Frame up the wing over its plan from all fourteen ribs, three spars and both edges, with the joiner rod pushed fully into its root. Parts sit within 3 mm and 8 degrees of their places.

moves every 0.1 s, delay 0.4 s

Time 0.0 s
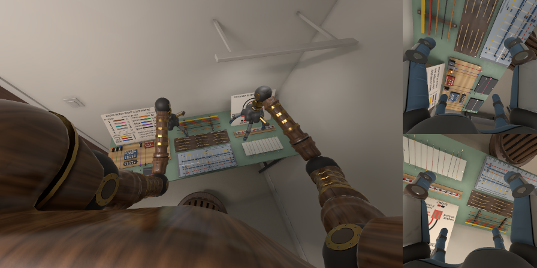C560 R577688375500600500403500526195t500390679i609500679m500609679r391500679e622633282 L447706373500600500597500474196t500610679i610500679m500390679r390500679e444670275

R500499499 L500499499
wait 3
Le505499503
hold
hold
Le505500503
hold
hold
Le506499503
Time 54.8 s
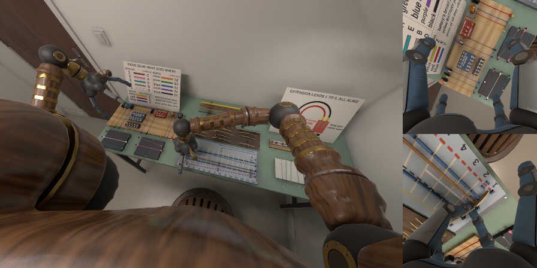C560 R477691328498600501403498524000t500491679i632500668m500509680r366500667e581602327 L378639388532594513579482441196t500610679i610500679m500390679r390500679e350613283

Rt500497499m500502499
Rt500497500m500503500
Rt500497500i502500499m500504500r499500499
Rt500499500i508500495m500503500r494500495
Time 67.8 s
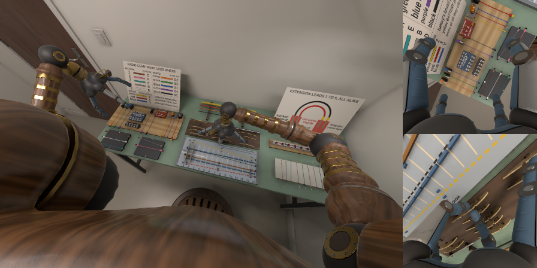C560 R532692352500600500524500597008t500486679i644500660m500514679r354500658e622615300 L378639388532594513578482441196t500610679i610500679m500390679r390500679e349613283

Rt500502498i500500499m500494496r505500504
Ri498500502r506500505
Rt500505498i497500502m500494497r507500505
R500498498i499500501r506500505
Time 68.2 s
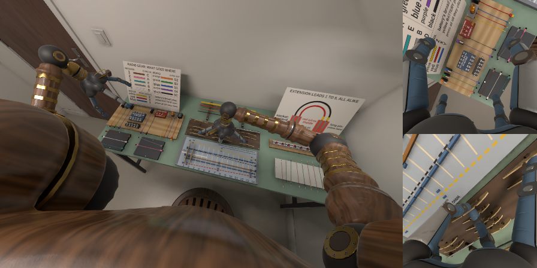C560 R532692352500600500524500597000t500490679i643500660m500510680r354500658e622615300 L378639388532594513579482441196t500610679i610500679m500390679r390500679e349613283

R500494498r505500504
R501487499e501492505
R501481499i501500499m500493497r505500504
R498481497500498500500
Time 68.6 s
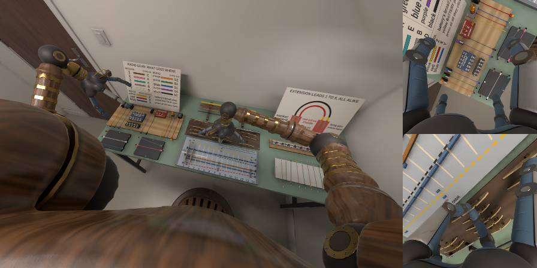C560 R532692352500600500524500597000t500490679i639500664m500509679r360500662e622615300 L378639388532594513578482441196t500610679i610500679m500390679r390500679e349613283

R495485495500494500500
R488491490500485500500i498500501r502500501
R479496483500475500500e490490514
R472499478500468500500i497500502e485488518
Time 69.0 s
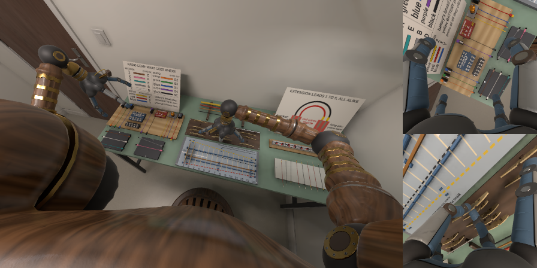C560 R532687352500600500524500597000t500491679i638500664m500510680r365500666e623613301 L378639388532594513578482441196t500610679i610500679m500390679r390500679e349613283

R469499476500463500500i495500503e482487520
R468500475499461500500e479488521
R468499475500461500500e477488521
R467500474500462501500e475489520
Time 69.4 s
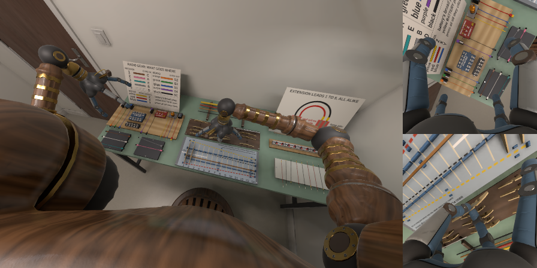C560 R526683348500600500502500600000t500491679i636500666m500509680r368500669e621610305 L378639388532594513579482441196t500610679i610500679m500390679r390500679e349613283

R467500474500462501500e472488520
R469501475499463500500
R471501478500465500500
R477501482500472501500
